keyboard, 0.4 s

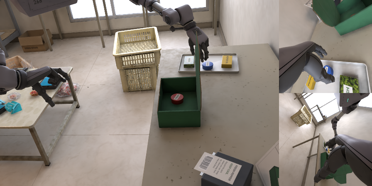R -363 498 837, 54 83 11, 28 -31 91, 96, tips 15 -13 123, 26 104 125, 5 106 125, -11 40 66, -27 37 60. L 218 625 1244, 12 99 6, -43 0 90, 74, tips 15 -2 125, 25 -92 126, 5 -92 126, -11 -40 66, -27 -38 60. Base. Camera 1512, -7 54 84, 99 13 0

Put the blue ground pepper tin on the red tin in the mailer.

L> d43 f11 w10 q2
